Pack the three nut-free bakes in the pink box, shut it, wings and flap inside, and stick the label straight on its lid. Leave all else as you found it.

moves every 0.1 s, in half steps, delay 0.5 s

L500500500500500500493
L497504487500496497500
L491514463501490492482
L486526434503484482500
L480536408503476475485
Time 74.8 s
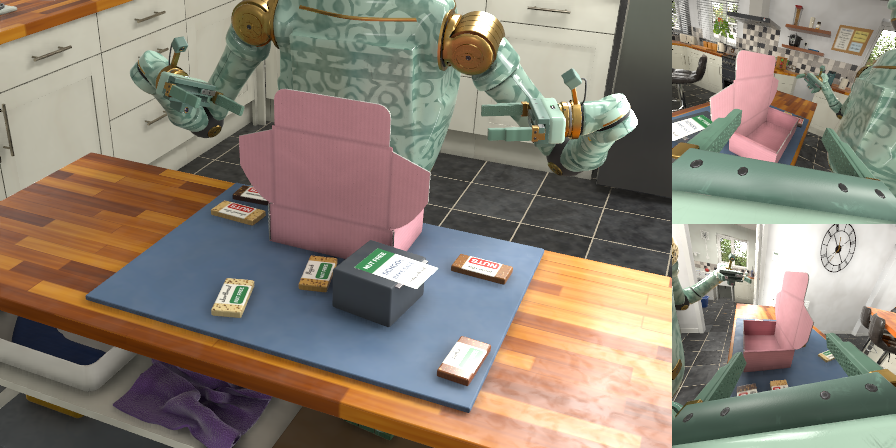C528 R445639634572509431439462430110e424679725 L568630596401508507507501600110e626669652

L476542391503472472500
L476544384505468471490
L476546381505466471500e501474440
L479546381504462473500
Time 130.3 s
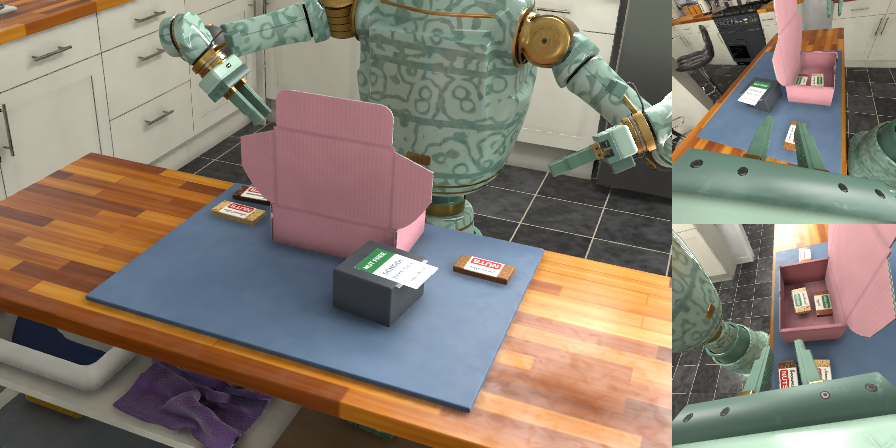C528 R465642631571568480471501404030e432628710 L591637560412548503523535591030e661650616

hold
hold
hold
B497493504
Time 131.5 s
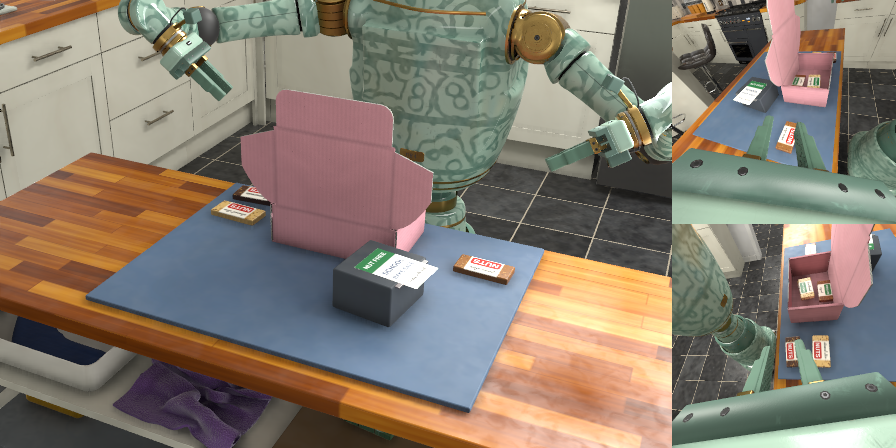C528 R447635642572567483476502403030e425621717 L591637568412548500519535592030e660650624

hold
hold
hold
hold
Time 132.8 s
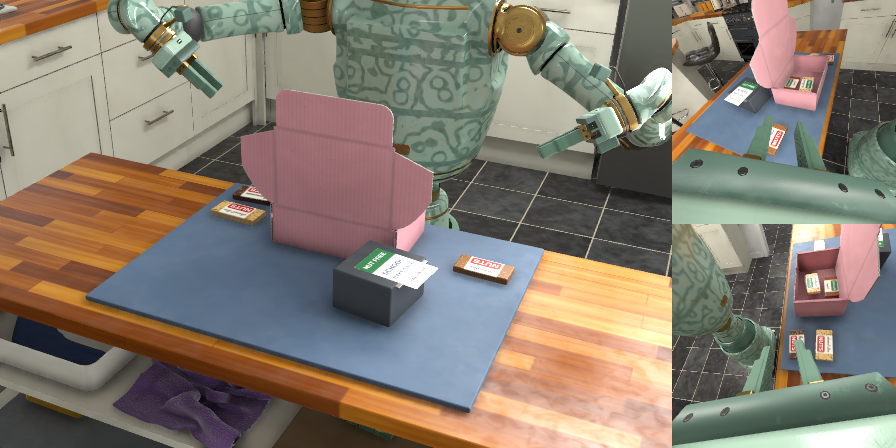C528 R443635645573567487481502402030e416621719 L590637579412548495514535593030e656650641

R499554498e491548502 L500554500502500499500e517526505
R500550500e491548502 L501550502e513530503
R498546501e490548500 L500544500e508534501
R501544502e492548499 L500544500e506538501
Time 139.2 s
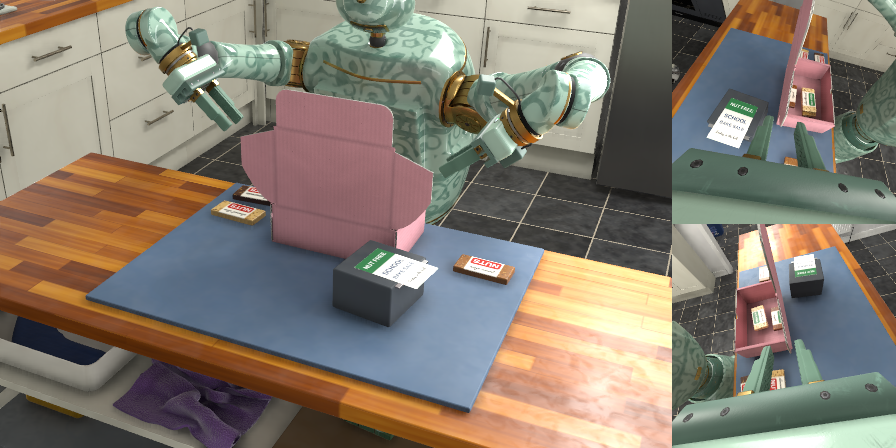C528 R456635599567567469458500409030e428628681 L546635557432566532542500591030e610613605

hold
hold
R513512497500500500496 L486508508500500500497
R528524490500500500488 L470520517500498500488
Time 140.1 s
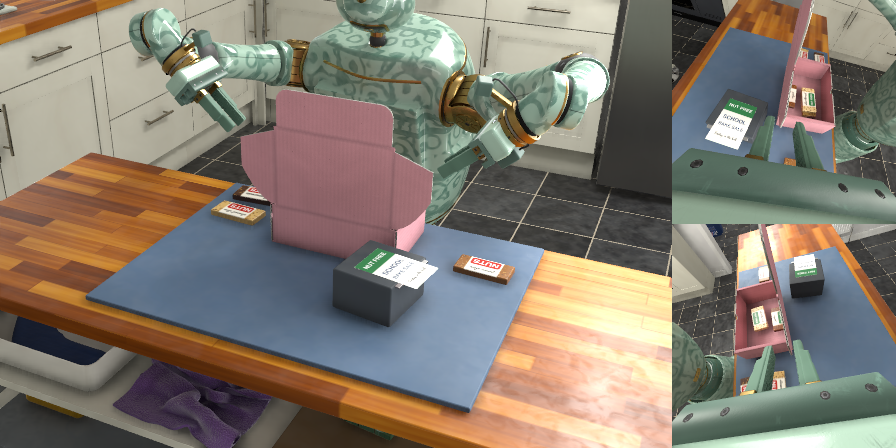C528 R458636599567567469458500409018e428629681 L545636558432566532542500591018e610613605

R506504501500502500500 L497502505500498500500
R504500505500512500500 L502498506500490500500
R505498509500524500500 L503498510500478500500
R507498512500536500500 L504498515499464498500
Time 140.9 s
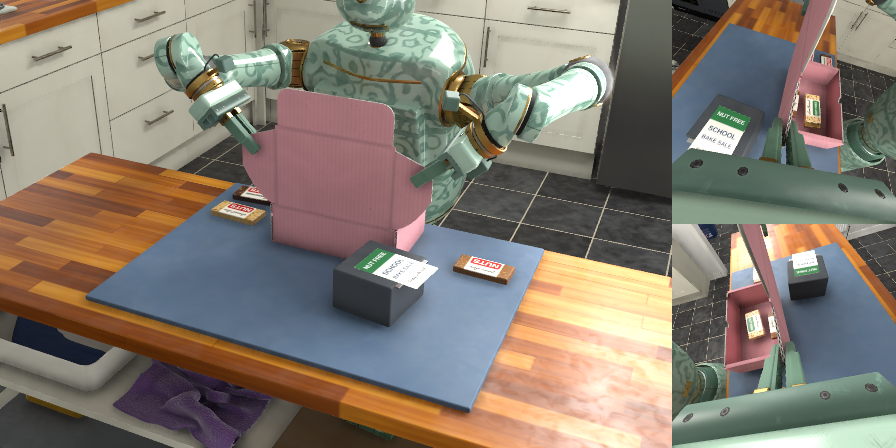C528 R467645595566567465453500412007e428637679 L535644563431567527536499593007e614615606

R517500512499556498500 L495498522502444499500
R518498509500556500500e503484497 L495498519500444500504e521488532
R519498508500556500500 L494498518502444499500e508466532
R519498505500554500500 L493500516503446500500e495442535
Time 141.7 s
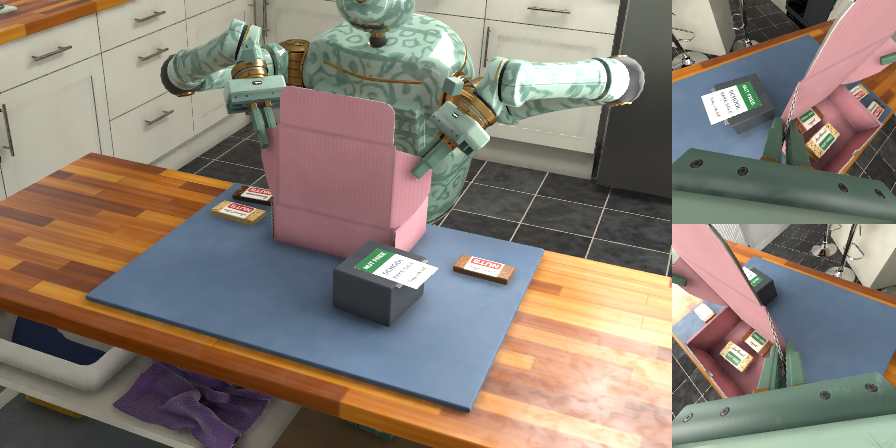C528 R472645599524567430406500467007e418640689 L535643570431567472463501593007e634619621

R489500522503482500513 L525498506500520500509
R476500534503462500500 L542498502500538500500
R464500542502448499509 L554498500500552500509
R451500542500442500500 L561498492500558500500
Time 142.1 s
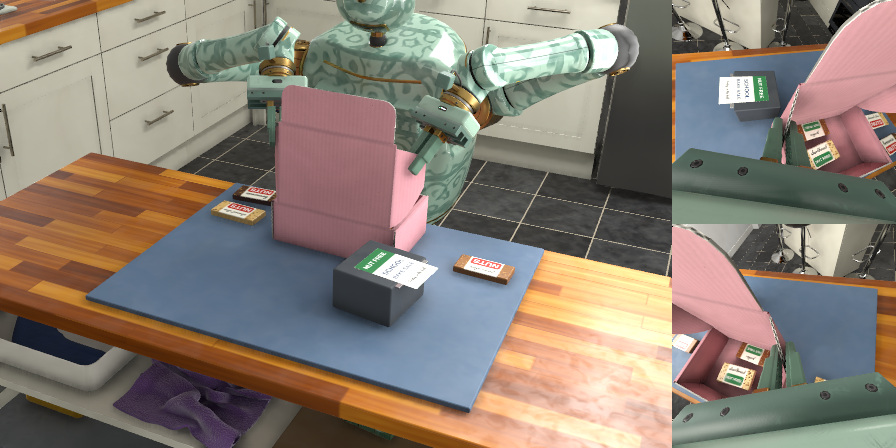C528 R475645600502566425400500497007e422633686 L533643573443567453437500577012e631606628

R445498534500442500505 L559498484501560502505
R452494508497448497500 L537496470501552504500
R461490480495458494500 L515494457501542507500e471484467
R466490464495462494507 L503494449501536507507e455440470
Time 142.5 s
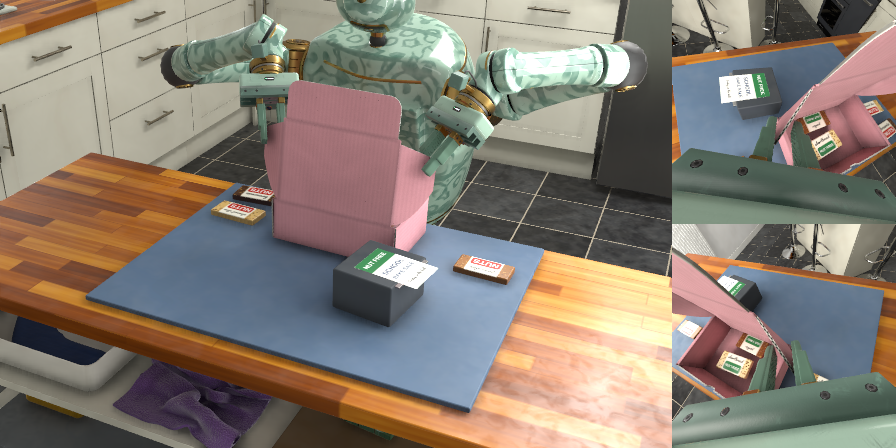C528 R472645605514567427402500481030e418636690 L540643573436567462450500587030e637614628

R464488455493458495500 L495488443500538510500e433424459
R461484449492456493500 L490486436500544513500e407432442
R467486452492460493500 L487490439499540511500e401456438
R474492462493470495500 L488492453498530510500e417482448
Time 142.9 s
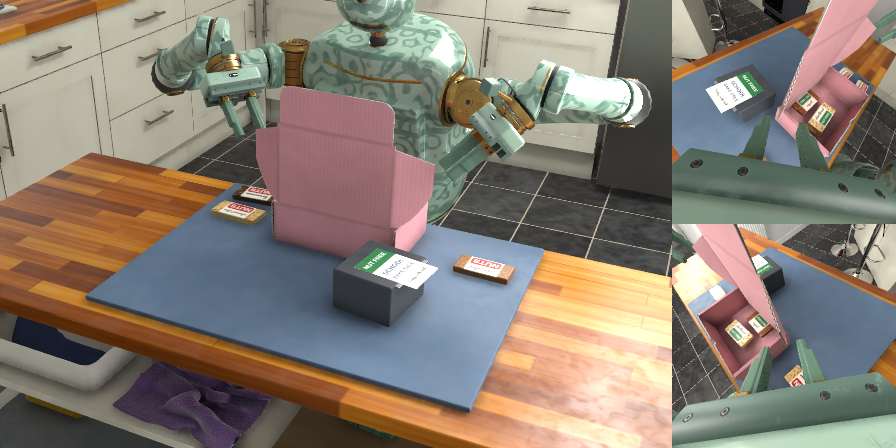C528 R462644609542565437416500445035e411644700 L549642569425565491487500599035e640630623

R484492480495484497500 L496494475498516507500
R493494495496494498500 L502496493500506503500
hold
hold
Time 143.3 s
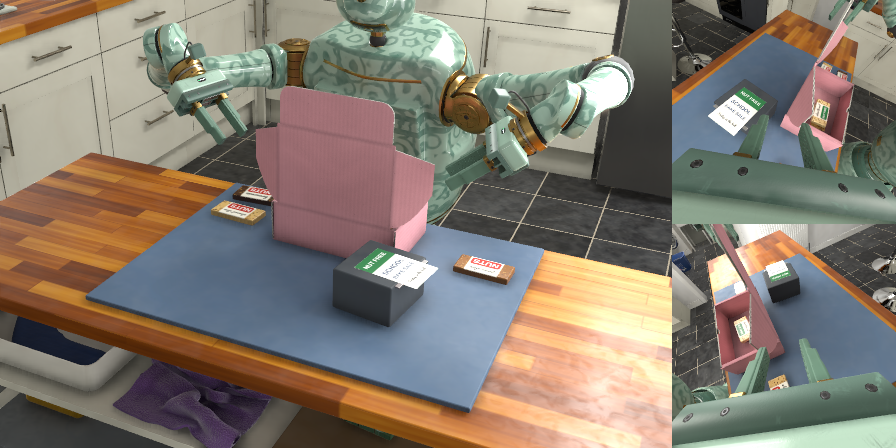C528 R454642600562560450436501423042e415643693 L547640556421560515517499598042e627617614

hold
hold
hold
hold
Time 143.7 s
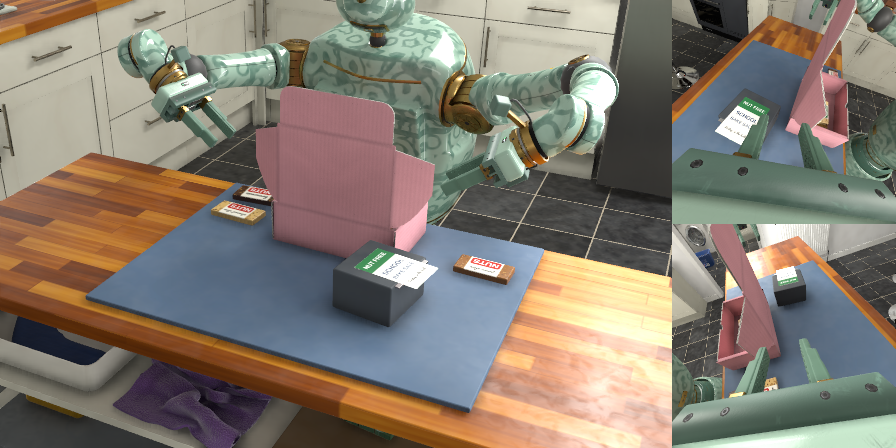C528 R451641596569557455446500416042e421639686 L546639552421557523528500596042e615615607

L501500502
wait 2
R527496501500494500500 L478498510500510500500
R554496500500490500500 L454498522500520500500
R572498506501486502500 L447498543500524503500
R577498513500484500506 L454498560502522506505
R579496508 L456496566506514513500
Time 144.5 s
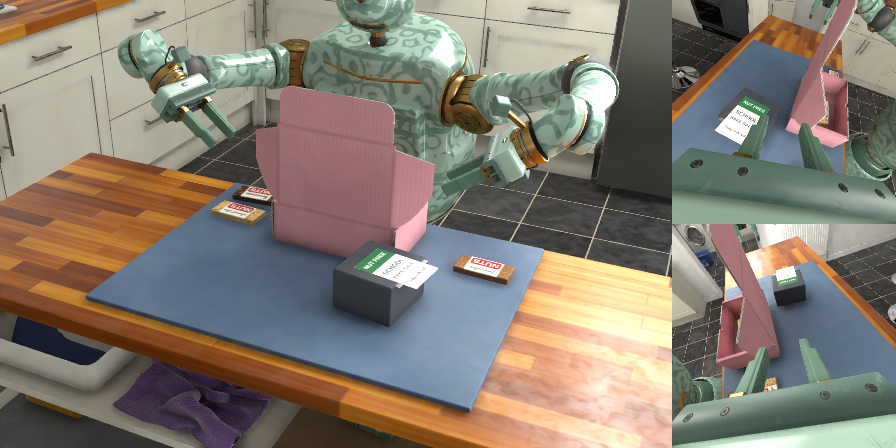C528 R451641596569557455445500416042e421639686 L546639552421558523528500596042e615615607

R574498497 L451496560509506521500
R573500485498498501500 L445498550511500527500
R570502482493500503500 L443500544509500531500
R557506500475500507500 L464504547491500533500
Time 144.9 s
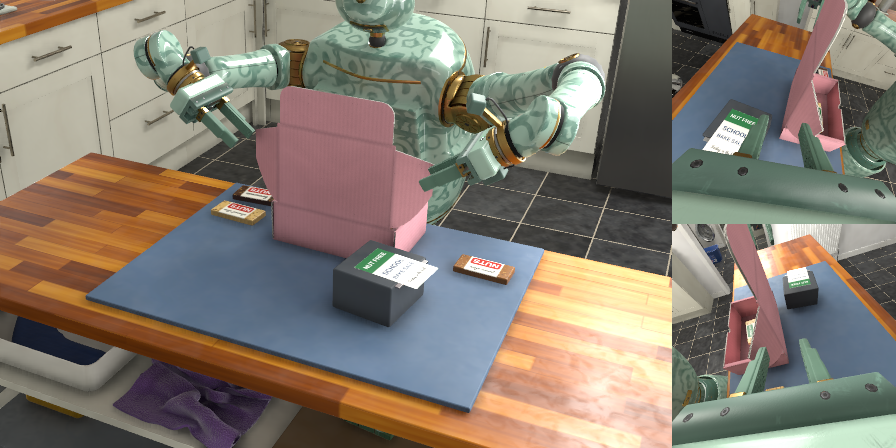C528 R462641596572558461452500412042e423639684 L537640558425557533541500591042e610613605

R544510526458500511494 L487508554468500534482
R534516545447498514500e455570544 L507510556454500532500
R530522550444496517493 L516518551450500527461
R525530547444496517500 L519526546449500526500
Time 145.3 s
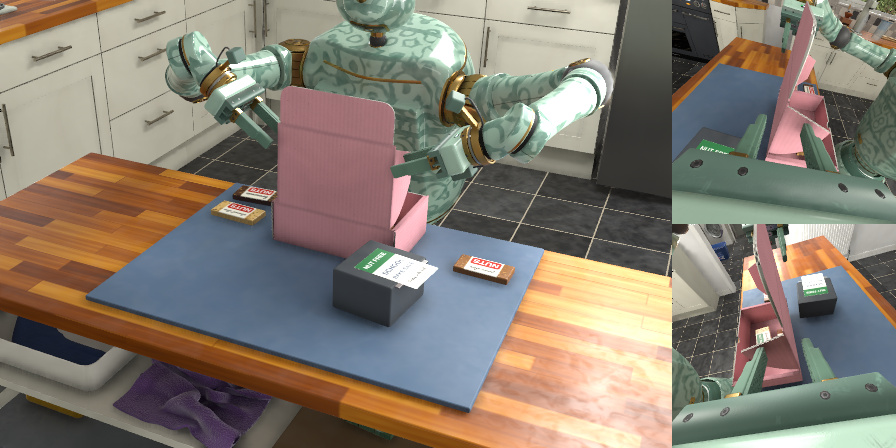C528 R477640595573558463455499410048e427640680 L527639569419542540545501589047e614616606

R521532542444494517500 L518532542448500524493
R520536538447492517500 L516534536449500523500
R515536531451494516500 L514534530454500522500
R512528524462494513500 L511528520464500519500
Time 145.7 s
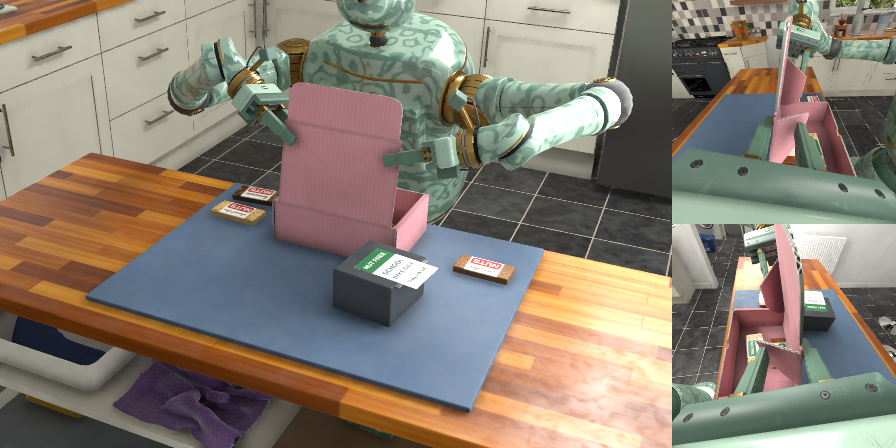C528 R486643600568550447457468415037e422650684 L525642580411531533542532585019e626626610

R507520518473496509500 L508520509474500513500
R503510507 L504512502488498507500
L503504500495498504500
R500500500500500500500
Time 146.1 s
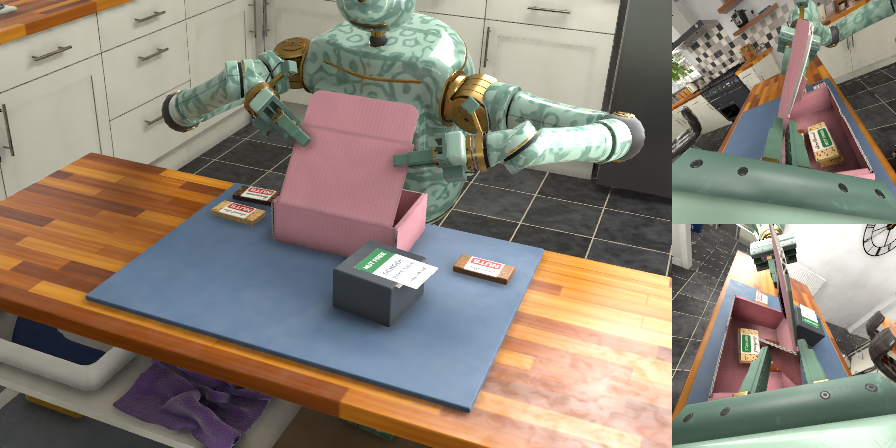C528 R491650609565535432467433434037e416664695 L528647588406525522533567566006e638645617

hold
hold
R501498502
R488498507500500500503
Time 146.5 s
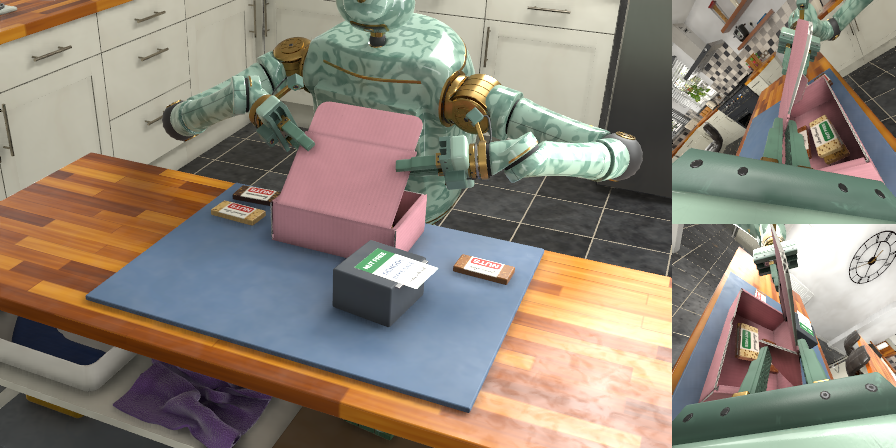C528 R492654612564527428472421445037e415671700 L530651591404520520528579555006e640657621

R464498516500498500500
R445488524504498505496
R438472532509498511500
R455446534520498522476
R487422528532498533500
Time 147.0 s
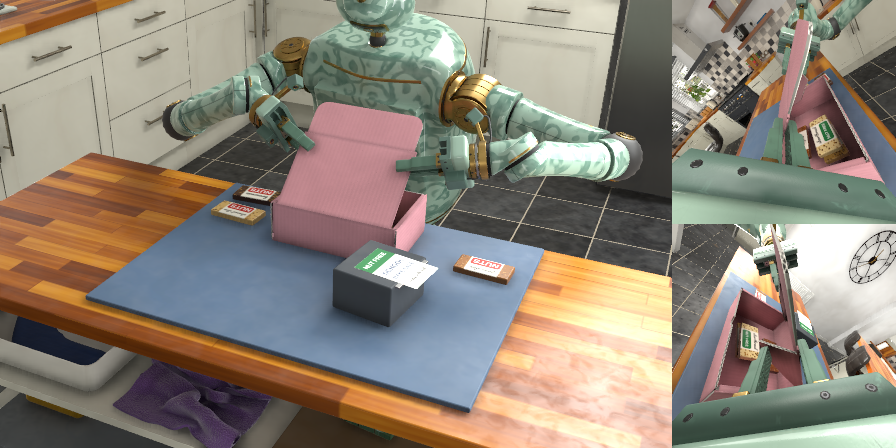C528 R492654612564527428472421445037e415671700 L530651591404521520528579555006e640657621

R525414516536500538489
R561426502533502538500
R587452487526502533500
R605478472519502523500
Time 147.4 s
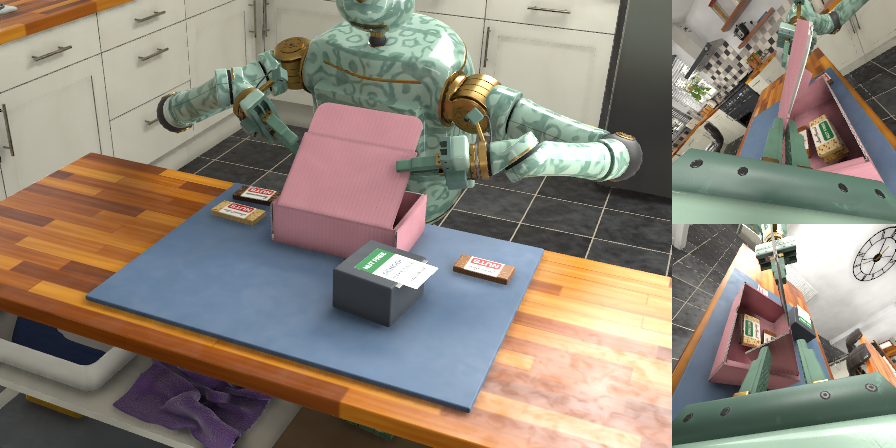C528 R482651616564531430476422442036e410667707 L530651590404521519528579555006e640657621

R616496463515502516500
R622500461513502516500
R621500462513500516500
R616500466511500514500
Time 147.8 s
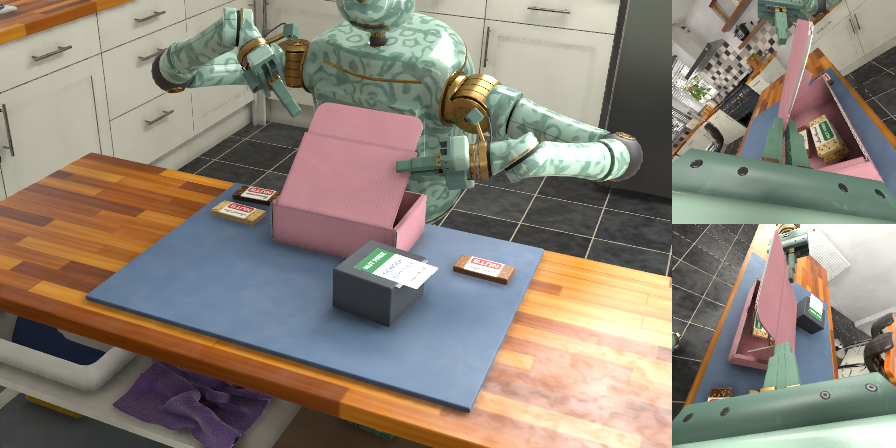C528 R485635620554561442494434425000e413638697 L530651590404521519528579555006e640657621

R599510477508500509500
R576524495504500505500
R551538513
R533550522
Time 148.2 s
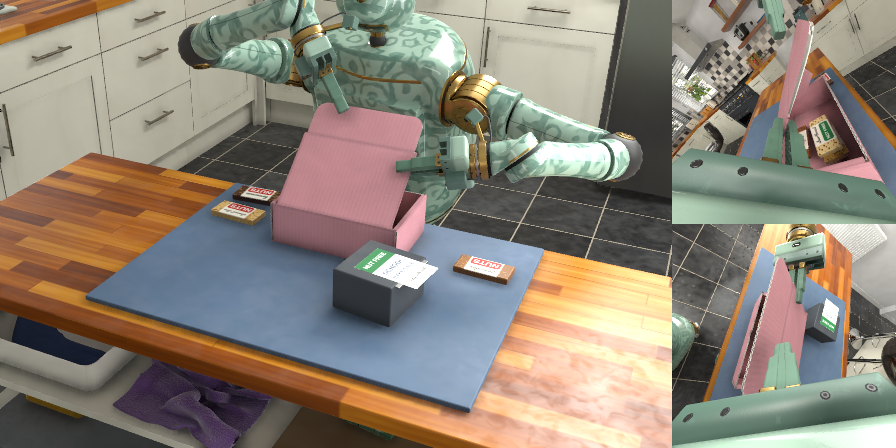C528 R509633612543576450502444417000e433620680 L530651590404521519528579555006e640657621

R522560521e490536488
R511570514e487546484
R504572502
R497570490
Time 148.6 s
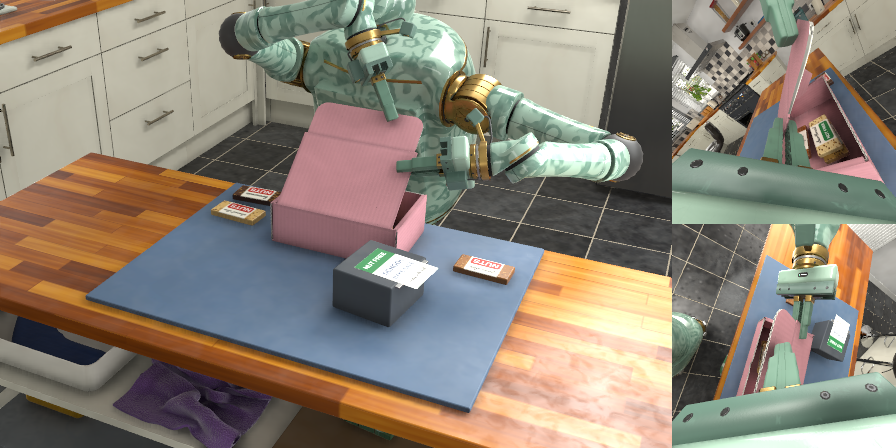C528 R530635607536582456507451413000e454614671 L530651590404520519528579555006e640657621

R488558476
R482542465
R485530471 L501498502498498504500
R493526488 L502506506491498508500
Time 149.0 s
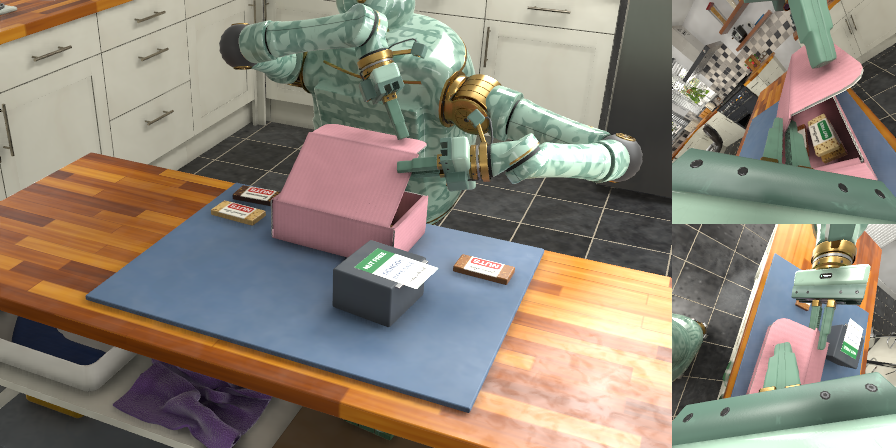C528 R534647611536582455506450414000e453620669 L530652591404521521529579554006e640658621

R500524500 L506514511483500514500
R502524506 L507522515477500516500
R503522507 L507528515473500517500
R504516512 L505530516473500517500
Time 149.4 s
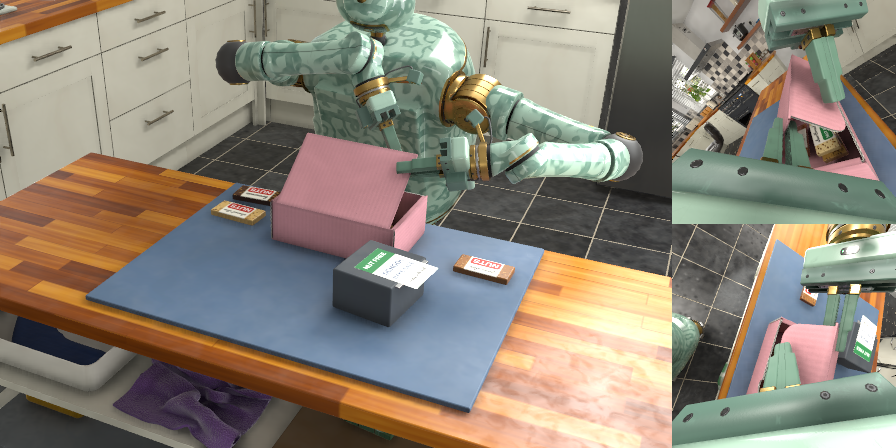C528 R532657606537582456507450414000e452627667 L530652590404521519528579554006e640657621

R504512515 L504528515476502514500
R503508513 L503522513480502511500
R503504510 L502514509488500507500
hold
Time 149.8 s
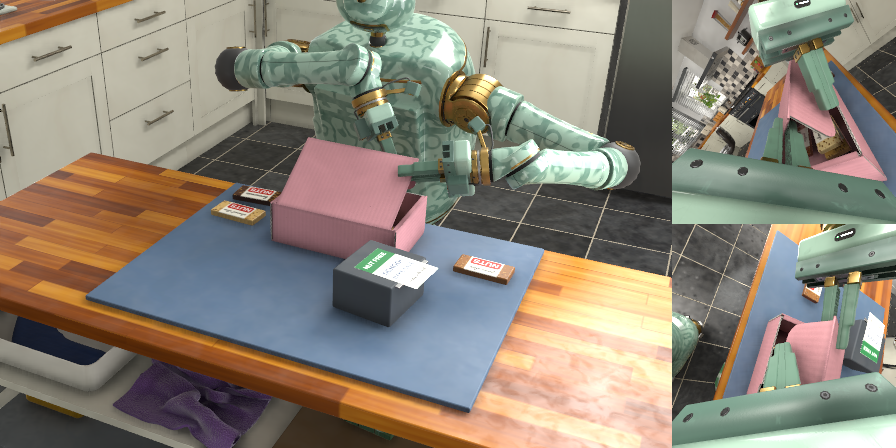C528 R532663606537582456507451413000e451630667 L531654591403517516522587545006e641664624

L501502502500500503500
hold
hold
R495484519502506493500 L504500502501500502510
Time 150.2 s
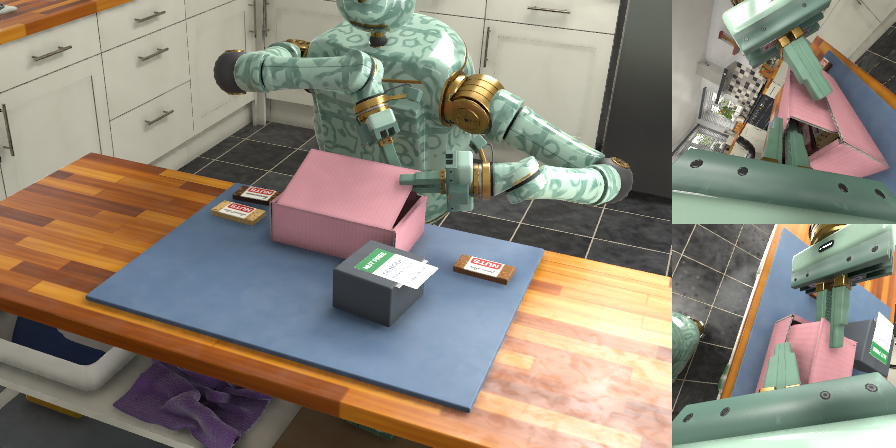C528 R533666608536582456506451413000e450631667 L532660594402511514514595528006e641674629

R488466533506512485500 L508502501501500502514
R470446524511516476500 L510504500
R454436501513520469500 L510504497498500501503
R442442475516522466500 L512504496
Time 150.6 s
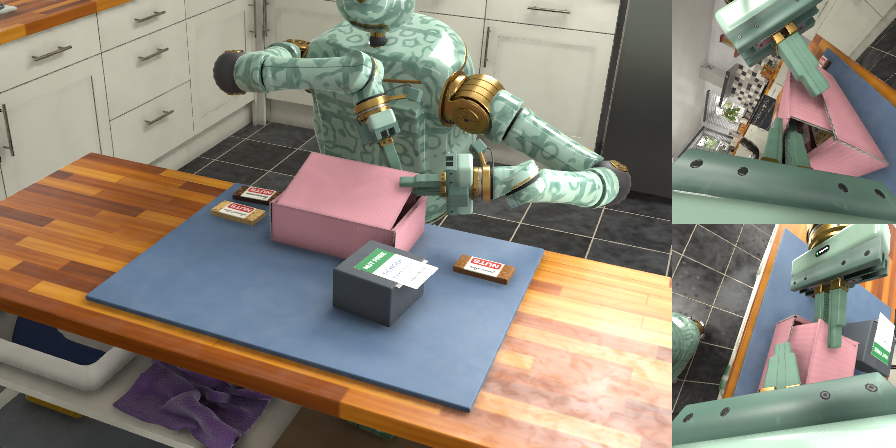C528 R533666609537582456506451413000e450631667 L532661594401510513513596526006e641676630

R440456461515522467500 L510502497500500500503
R451484462511518476500 L509502498
R467510475508512481500 L507498497
R482520491506510485500 L515498493
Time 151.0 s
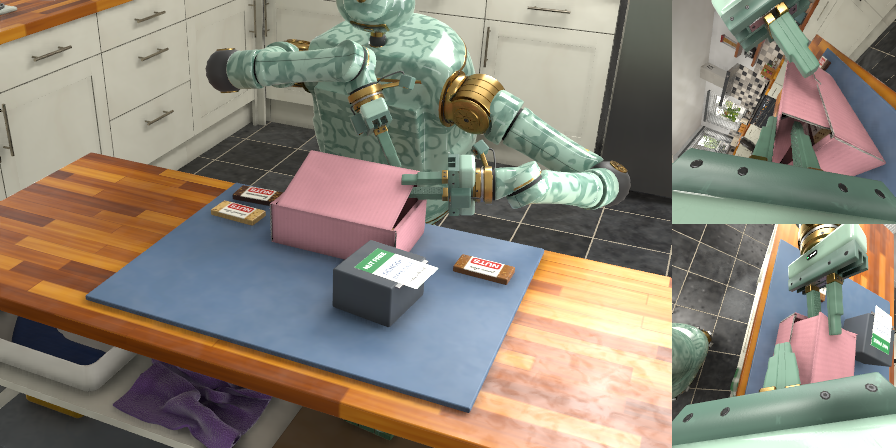C528 R530660613542580456495454411000e445631669 L533662594401509513513596526021e641677631

R493516498506510485500 L527498489
R498514501506510488500 L542498482
R500516503506510488500 L551494474503500500500
R499522506506510485500 L555488469509500495500
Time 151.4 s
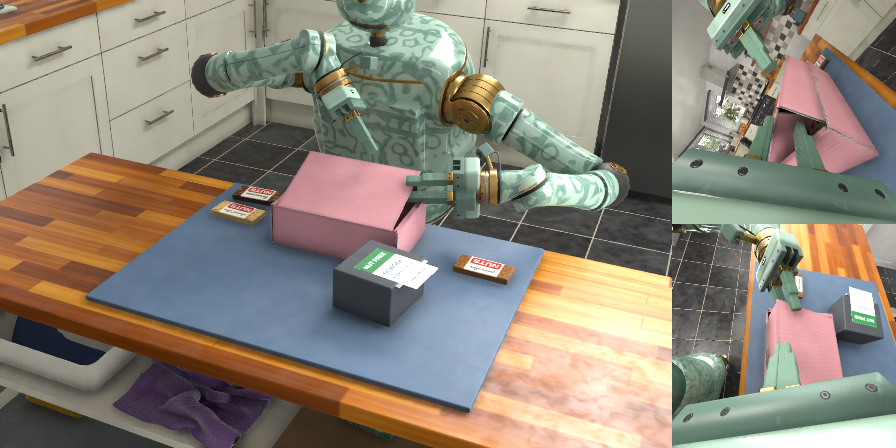C528 R518651607552574457473467410000e437636673 L535662593401509513513596526028e641678632

R499530508507510484500 L552480466515500493500
R496540511509512482500 L542476469518500491500
R497544513509512482500e486562514 L531474475520502489500
R497542513507512484500 L520478484517502492500e506466485
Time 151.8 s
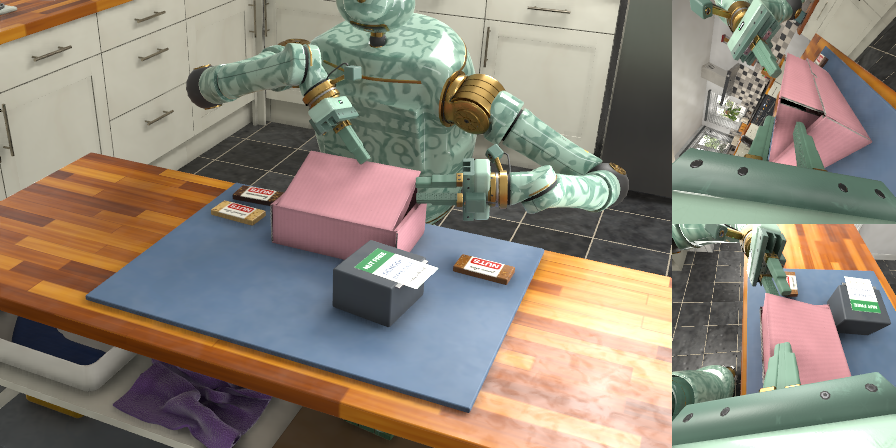C528 R516655605557570456463474411000e434642674 L540662590401509513513596526028e642679634

R496534511506510485500 L514484489512500496500
R499520508504506492500 L509492495506500498500
hold
L500500500
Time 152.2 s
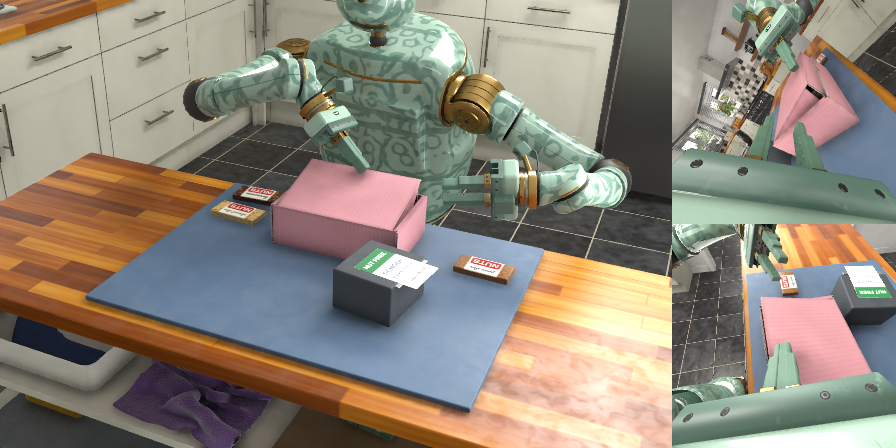C528 R516661606561565455453484413000e431651676 L551659584402512514516592535028e643676634

hold
hold
hold
hold
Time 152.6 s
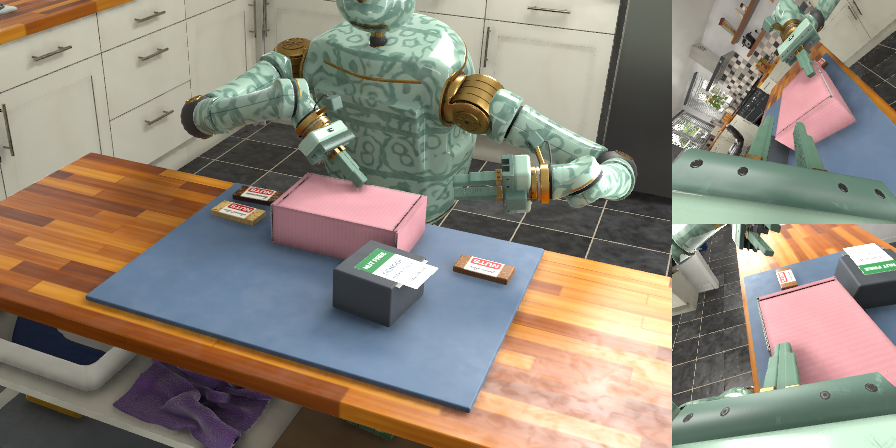C528 R515668609565560453446493416000e429661679 L554655581402515516521588543028e644671631

L498498501
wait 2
L500500500
hold
R496486501502502496500 L500498497506498498500
R487464503502504493500 L499496493516494497500
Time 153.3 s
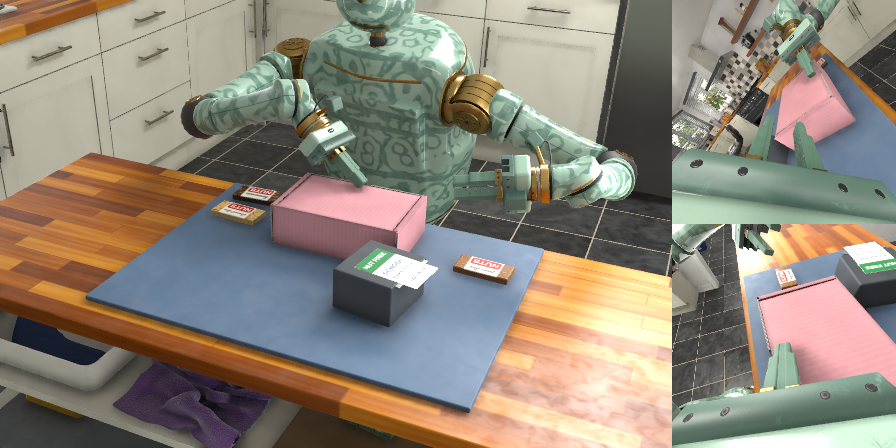C528 R515668609564561454446493416000e429661679 L554655581402515516521588543028e644671631

R474438503500504490500 L498494488527488496500
R457416501496502488500 L496492483538484493500
R442408501490498488500 L497492477545482492500
R431410497484492490500 L497492474549480491500
R438424496481488492500 L496494473549480491504
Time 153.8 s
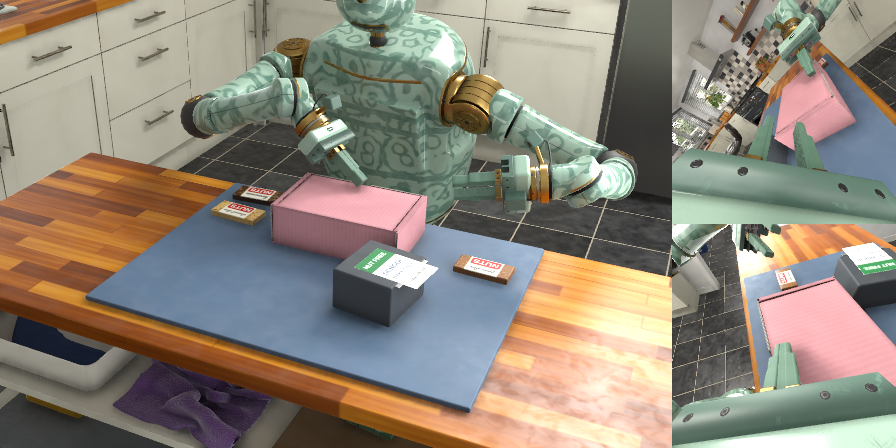C528 R514666608565560453445495416000e429661679 L554655580402515516521586546028e644670631

R453444496485490494500 L497494471549480491500
R473468499490496498500 L496496470551480490500
R489486499 L496498467551480490500
L497500464550480488500
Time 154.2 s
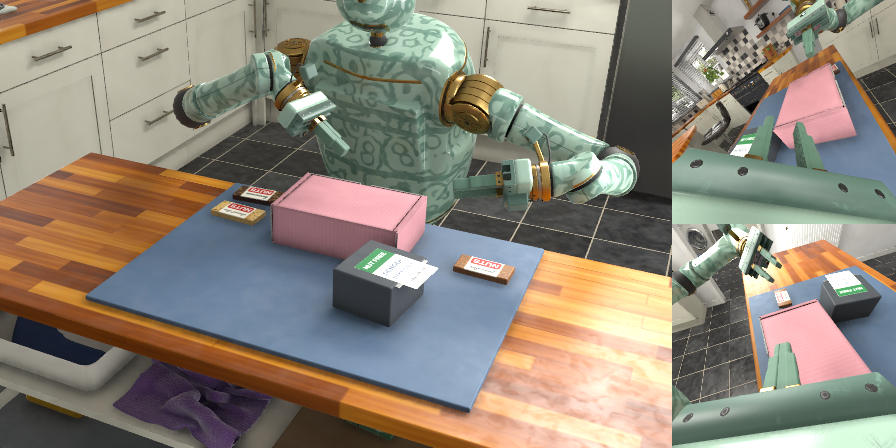C528 R504650609570552451445495417000e425656682 L553654576402517509518568571028e644668630

L497502464550480488500
L495504463550480488500
L494506461550482488500
L495506458550482488500
